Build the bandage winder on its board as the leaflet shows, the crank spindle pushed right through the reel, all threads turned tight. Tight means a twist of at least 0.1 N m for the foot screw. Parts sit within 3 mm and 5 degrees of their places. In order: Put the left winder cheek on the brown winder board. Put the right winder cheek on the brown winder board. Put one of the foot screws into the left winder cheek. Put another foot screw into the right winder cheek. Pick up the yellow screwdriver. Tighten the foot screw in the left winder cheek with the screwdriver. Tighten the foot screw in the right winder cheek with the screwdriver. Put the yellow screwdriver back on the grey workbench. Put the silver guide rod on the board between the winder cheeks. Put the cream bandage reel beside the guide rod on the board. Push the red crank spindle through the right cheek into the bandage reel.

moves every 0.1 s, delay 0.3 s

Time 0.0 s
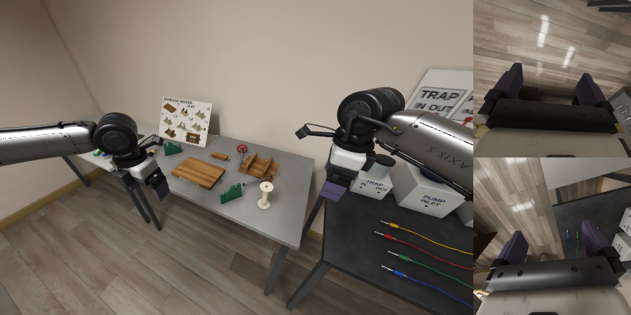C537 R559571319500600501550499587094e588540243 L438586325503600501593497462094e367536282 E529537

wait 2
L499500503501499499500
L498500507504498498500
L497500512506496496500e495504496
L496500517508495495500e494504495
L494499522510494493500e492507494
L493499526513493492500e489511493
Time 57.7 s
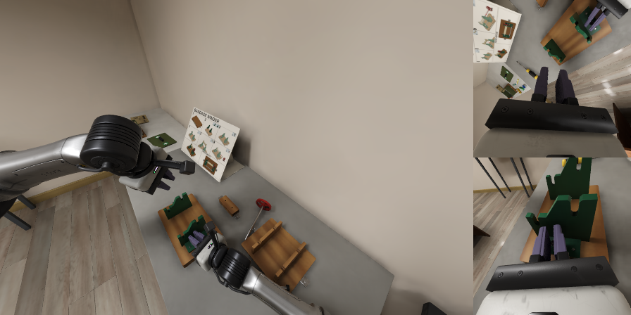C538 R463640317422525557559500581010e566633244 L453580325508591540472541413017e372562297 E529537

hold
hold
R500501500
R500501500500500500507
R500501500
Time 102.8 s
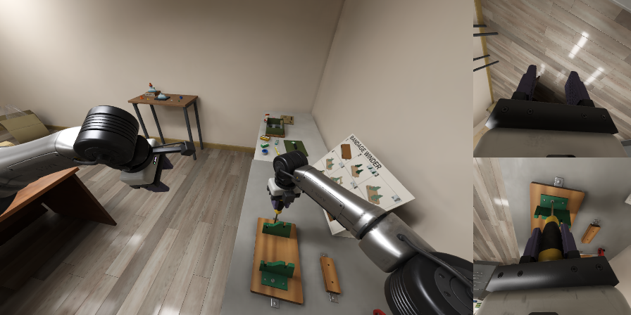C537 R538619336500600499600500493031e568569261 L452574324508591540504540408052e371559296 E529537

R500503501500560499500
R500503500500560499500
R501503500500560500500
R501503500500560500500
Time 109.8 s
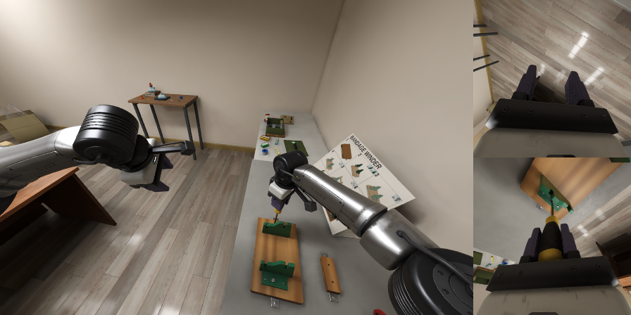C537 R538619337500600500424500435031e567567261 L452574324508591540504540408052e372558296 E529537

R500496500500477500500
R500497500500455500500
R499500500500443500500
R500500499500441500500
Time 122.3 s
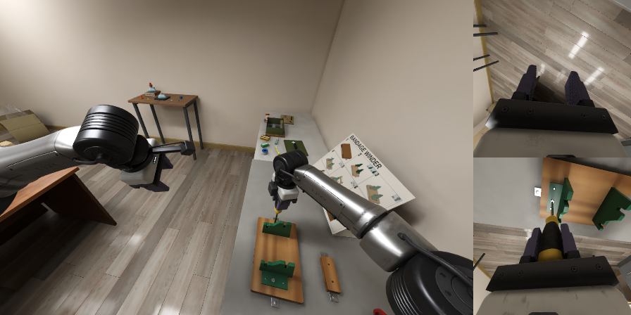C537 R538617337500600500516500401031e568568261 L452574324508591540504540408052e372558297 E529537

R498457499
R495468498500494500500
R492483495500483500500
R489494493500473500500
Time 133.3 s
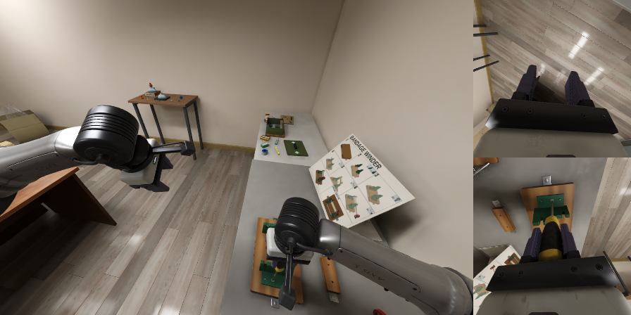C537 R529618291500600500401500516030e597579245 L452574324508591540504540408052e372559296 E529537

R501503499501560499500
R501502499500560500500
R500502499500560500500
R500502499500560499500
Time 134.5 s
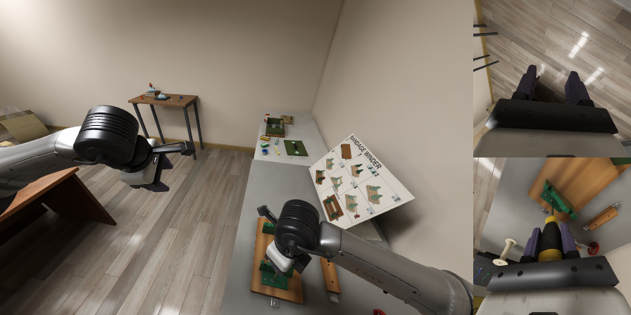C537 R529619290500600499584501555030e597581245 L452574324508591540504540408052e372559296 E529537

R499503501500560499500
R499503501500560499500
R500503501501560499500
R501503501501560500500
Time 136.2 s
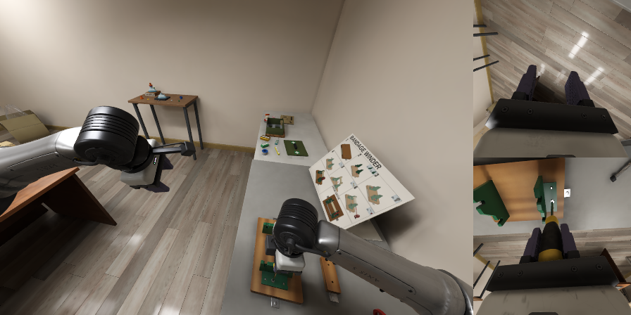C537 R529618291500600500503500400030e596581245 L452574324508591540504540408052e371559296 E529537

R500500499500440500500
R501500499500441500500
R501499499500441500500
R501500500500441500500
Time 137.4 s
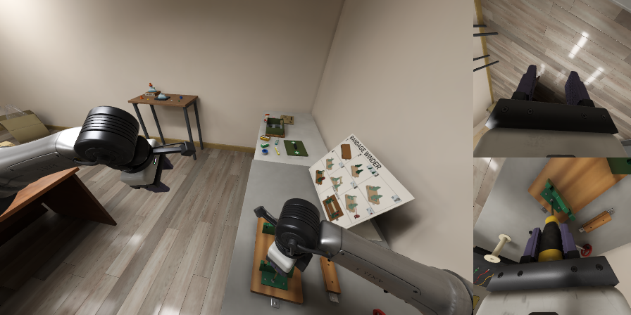C537 R529618290500600500562500578030e597580245 L452574324508591540504540408052e371559296 E529537

R500500501500440500500
R500500501500441500500
R500500501500441500500
R500500501500441500500
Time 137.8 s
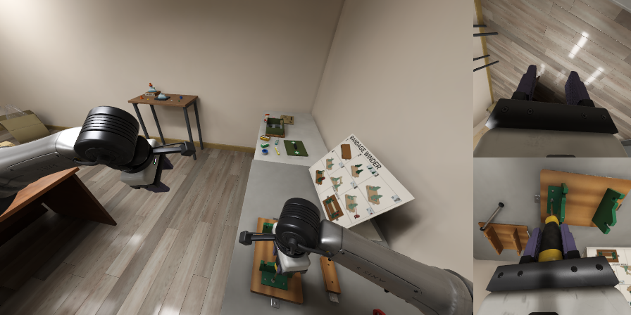C537 R529618291500600500471500596030e597580245 L452574324508591540504540408052e371559296 E529537

R499500501500440500500
R499499501500444500500
R499499501500464500500
hold
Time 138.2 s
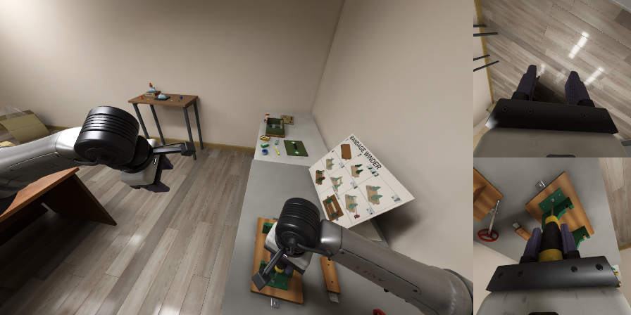C537 R529618291500600500409500541030e597580245 L452574324508591540504540408052e371559296 E529537

hold
hold
R500504500
R500507500500504500500
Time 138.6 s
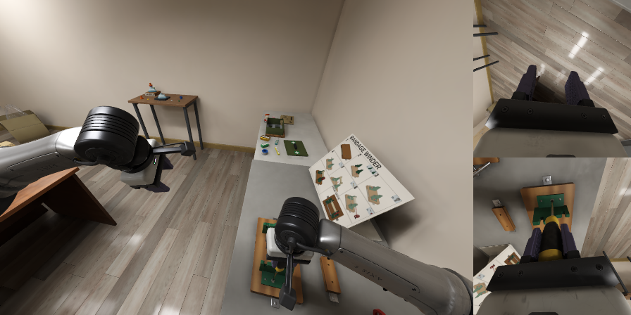C537 R529618291500600500401500510030e596580245 L452574324508591540504540408052e371559296 E529537

R501506500500524500500
R501502499500545500500
R501502499500557500500
R501502499500560500500
R501503499500560500500
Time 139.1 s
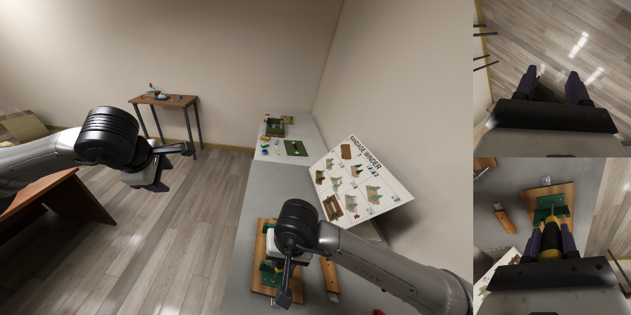C537 R529619291500600500403500523030e596581245 L452574324508591540504540408052e371559296 E529537

R500503499500560500500
R500503499500560500500
R499503499501560500500e500499500
R499503499501560500500
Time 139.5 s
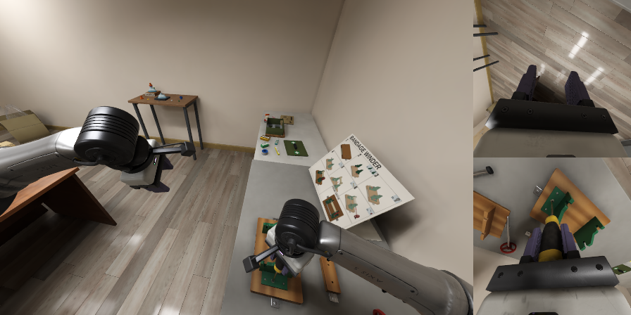C537 R530619291500600499461500592030e597582245 L452574324508591540504540408052e371559296 E529537

R499503499501561500500
R499503500501560500500
R499503500501560500500
R499503500501560499500
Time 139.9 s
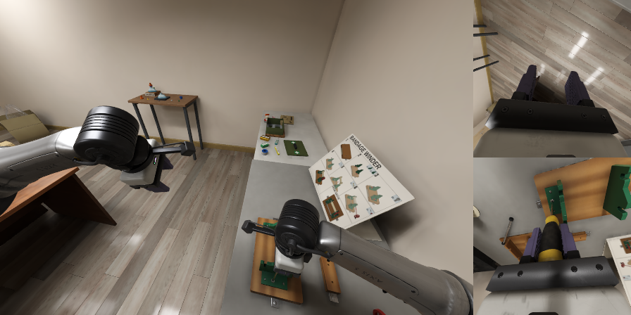C537 R529619290500600499534501594030e597581245 L452574324508591540504540408052e371559296 E529537

R499503500501561499500
R499503501501560499500
R499503501501560500500
R500503501501560500500
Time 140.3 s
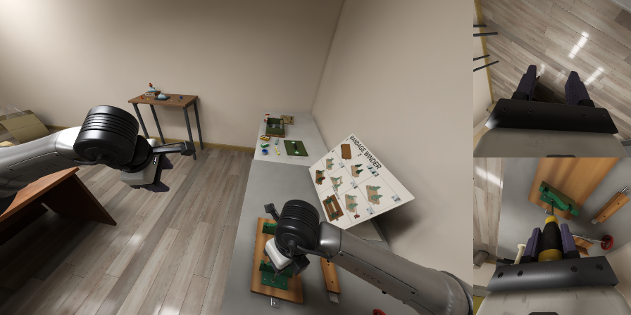C537 R529619290500600499593501536030e596582245 L452574324508591540504540408052e371559296 E529537

R500503501501560500500
R500503501500560499500
R500503501500561499500
R500503501501561499500
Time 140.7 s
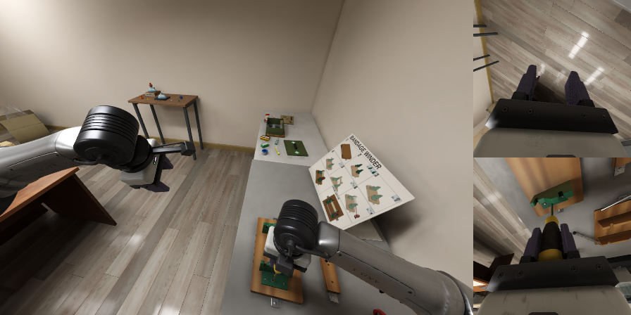C537 R529619290500600500588500453030e596583245 L452574324508591540504540408052e371559296 E529537

R501503501501556499500
R501503501500536500500
R501503501500515500500
hold
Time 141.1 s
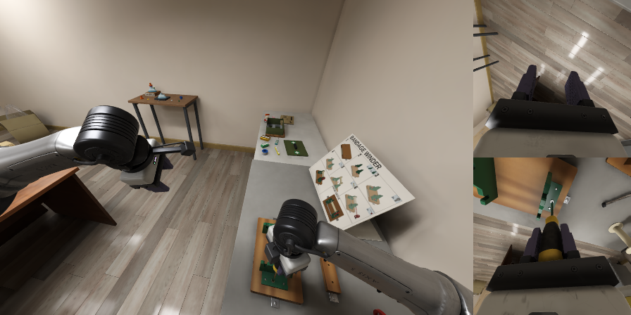C537 R528619291500600500512500401030e596584246 L452574324508591540504540408052e372559296 E529537

hold
R500499500
R500496500501496499500
R500495499501476499500
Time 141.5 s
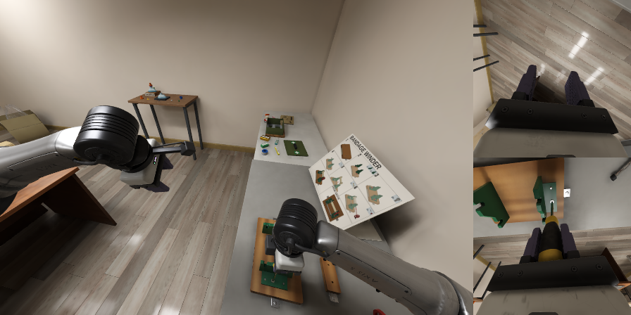C537 R528619291499600499490499401030e595585245 L452574324508591540504540408052e371559296 E529537

R500497499500455500500
R500500499500444500500
R501500499500441500500
R501500499500440500500
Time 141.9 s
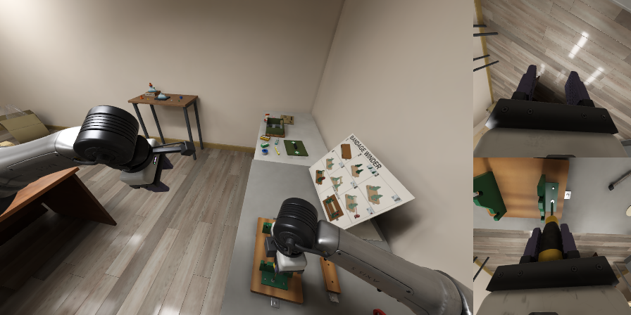C537 R528618291500600500512500401030e595583246 L452574324508591540504540408052e371559296 E529537

R501500499500441500500
R500500500500441500500
R501499500500441500500
R501499500500440500500
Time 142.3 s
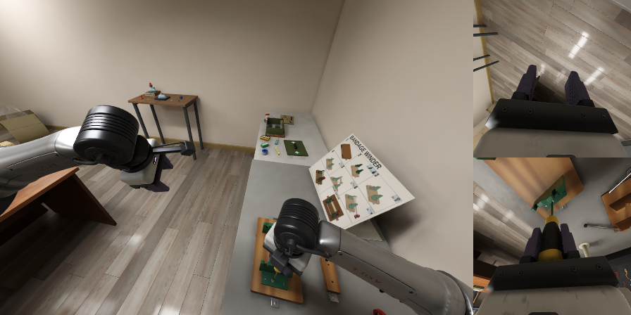C537 R529618290500600500583500444030e596583245 L452574324508591540504540408052e371559296 E529537

R501500500500440500500
R501500500500441500500
R501500500500441500500
R501499500500441500500
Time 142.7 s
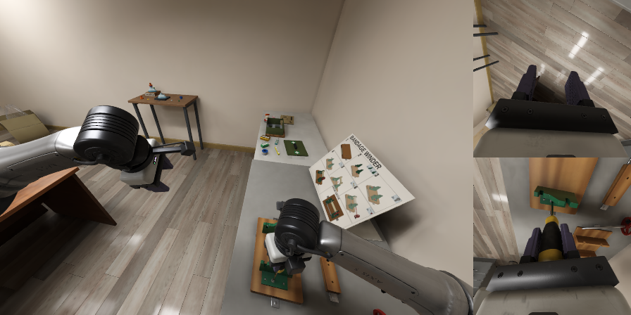C537 R529618290500600500593500536030e596582245 L452574324508591540504540408052e371559296 E529537

R501500500500440500500
R501500501500441500500
R500500501500441500500
R500500501500440500500
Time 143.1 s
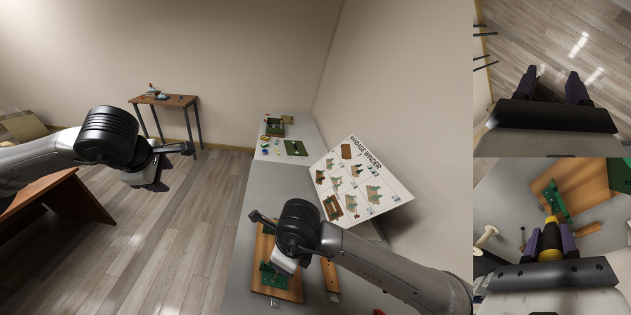C537 R529618290500600500544500590030e597582245 L452574324508591540504540408052e371559297 E529537

R500500501500440500500
R500500501500441500500
R499500501500441500500
R499500501500441500500
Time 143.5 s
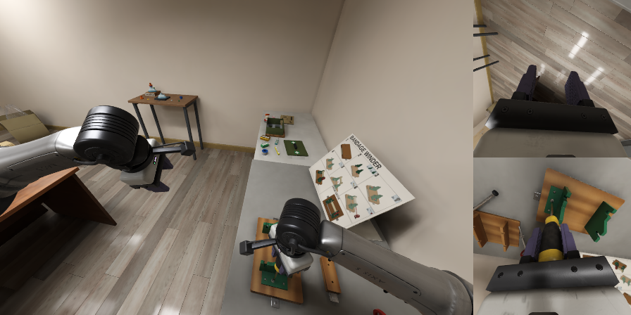C537 R530618291500600500451500587030e597581245 L452574324508591540504540408052e371559296 E529537

R499499501500445500500
R500499501500464500500
hold
hold
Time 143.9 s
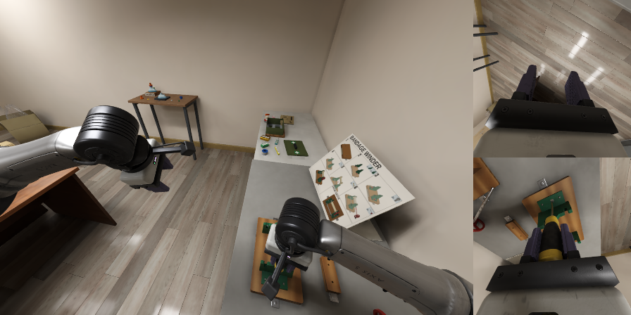C537 R529618291500600500403500523030e596581245 L452574324508591540504540408052e371559296 E529537

R500500500
R500501500
R500504500
R500506500500503499500
R500505500500523499500
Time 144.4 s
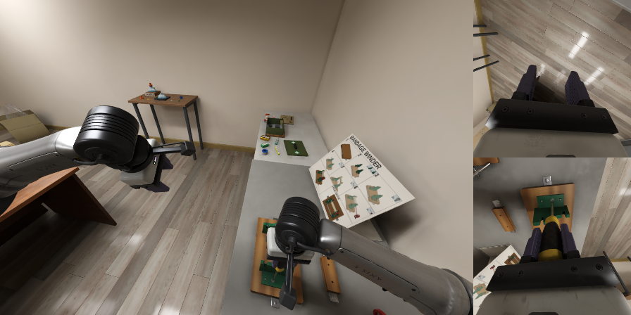C537 R529618291500600500401500511030e596581245 L452574324508591540504540408052e371559296 E529537

R501503500500546499500
R501503499500558500500
R501503499501560499500
R501503498501560499500
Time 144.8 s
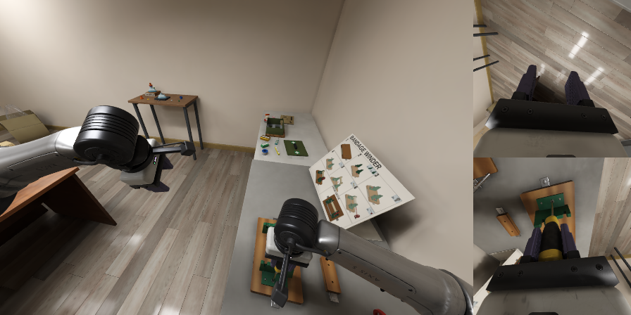C537 R529619291500600499409500541030e596582245 L452574324508591540504540408052e372559296 E529537

R501503499500560499500
R501503499500560500500
R500503499500560500500
R500503498501560499500
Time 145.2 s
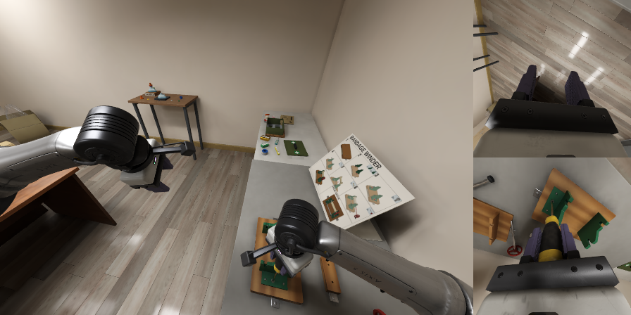C537 R529619291500600499471501596030e596582245 L452574324508591540504540408052e371559296 E529537

R499503499500560499500
R499503499500560500500
R499503500500560500500
R499503500501560500500
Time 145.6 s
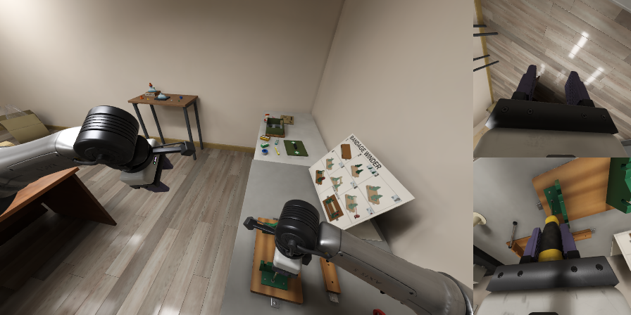C537 R529619290500600500544500590030e596583245 L452574324508591540504540408052e371559296 E529537

R499503500500560499500e500501500
R499503500500560499500
R499503500500561500500
R499503500501561500500
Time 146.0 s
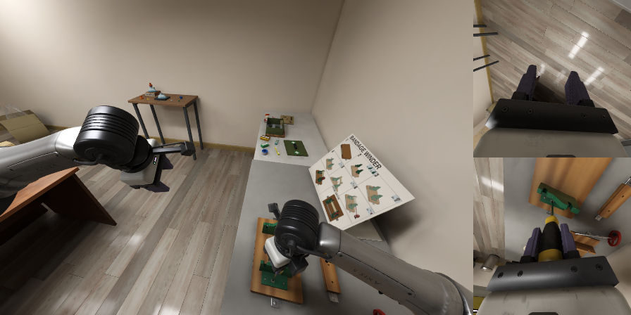C537 R529619290499600499597501526030e596584245 L452574324508591540504540408052e371559296 E529537

R499503501501560499500
R499503501500560499500
R500503502500560500500
R501503501501560500500
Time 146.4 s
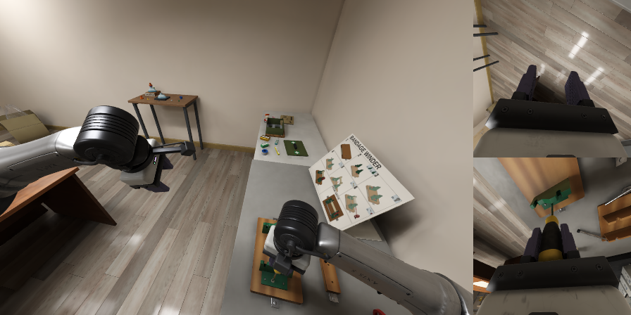C537 R528619290499600500582500443030e596585245 L452574324508591540504540408052e371559296 E529537

R501503501501556500500
R500503501501536499500
R500503501500515499500
hold
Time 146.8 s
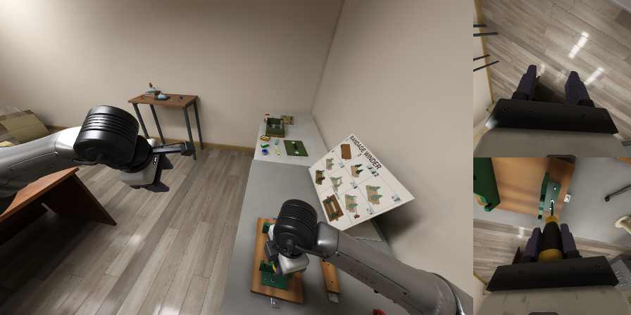C537 R528619291499600500512500401030e595586245 L452574324508591540504540408052e371559296 E529537

hold
R501499500
R500496500501496500500
R500495500501476500500
R500497499500455500500
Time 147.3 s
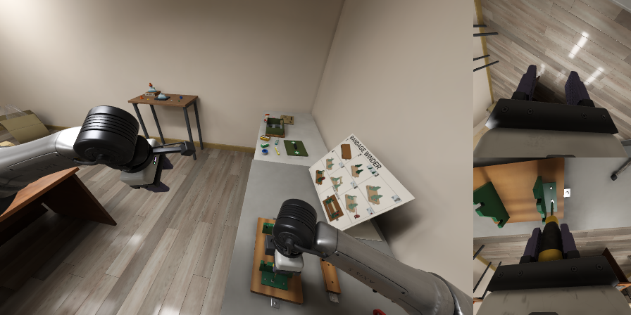C537 R528619291500600500490499401030e595587246 L452574324508591540504540408052e371559296 E529537

R500499499500443500500
R500500499500441500500
R501500499500441500500
R501500499500441500500
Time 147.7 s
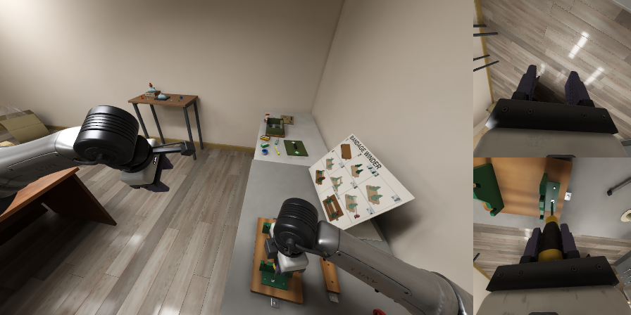C537 R528618291500600500532500405030e595585246 L452574324508591540504540408052e371559296 E529537

R501499499500441500500
R501499500500441500500
R501500500500440500500
R501500500500441500500
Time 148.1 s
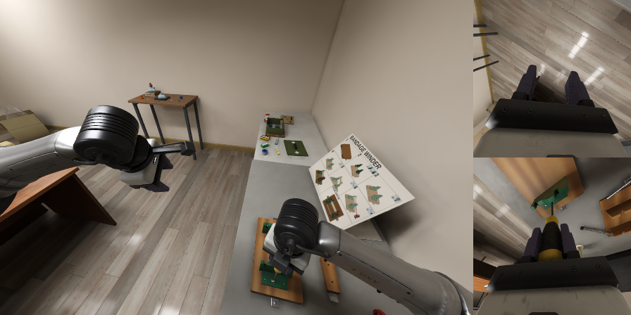C537 R529618290500600500588500453030e596585245 L452574324508591540504540408052e371559296 E529537

R501500500500441500500
R501500500500441500500
R501500500500440500500
R501500501500440500500
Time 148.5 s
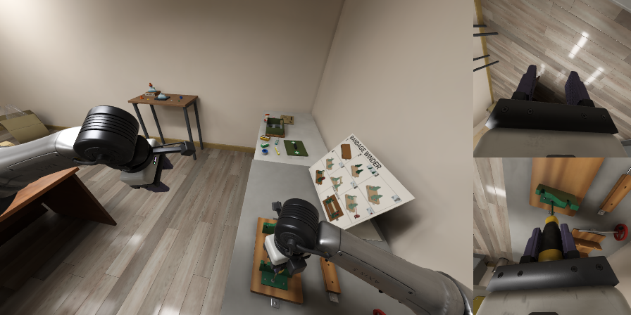C537 R529618290500600499593500536030e596583245 L452574324508591540504540408052e371559296 E529537

R501500501500440500500
R501500501500441501500
R500499501500441501500
R500499502500441500500
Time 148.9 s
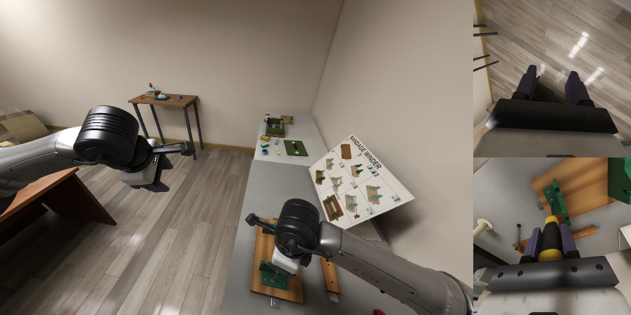C537 R529618290501600500524500597030e596582245 L452574324508591540504540408052e371559296 E529537

R499500502500441499500
R499500501500441500500
R499500500500441500500
R500500500500444500500
